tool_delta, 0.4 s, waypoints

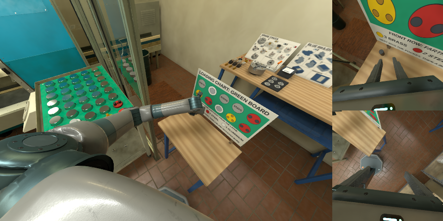R 442 280 23, 0 100 0, 91 0 -42, 128. L 198 670 544, 18 86 48, 94 0 -35, 38. Base. Head 25 50. Camera 763, 0 77 64, 100 0 0

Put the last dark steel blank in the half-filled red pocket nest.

R500500500 L520475512505504493500 B500500500
